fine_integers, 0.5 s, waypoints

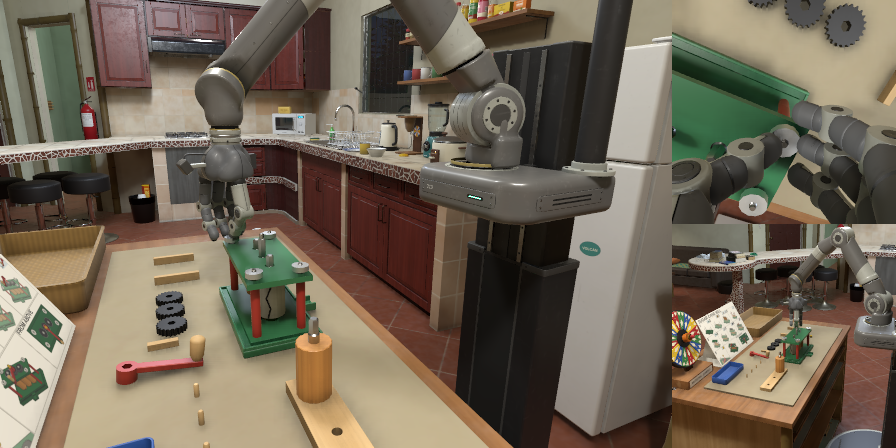R 545 -202 169, 1 0 -100, 27 -96 0, 12, tips 0 -14 172, 30 15 177, 0 21 179, -30 15 177. Base. Camera 754 646 412, -46 -85 -26, -88 47 0
54549,-20195,16922,31114,4212,94,1182,0,-1366,17249,3034,1497,17744,0,2146,17866,-3034,1501,17743,0,0,0

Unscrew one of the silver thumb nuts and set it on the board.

54424,-20129,16412,30672,6694,34,1988,0,-1769,17281,3034,1889,17746,0,2703,17883,-3034,1893,17744,0,0,2
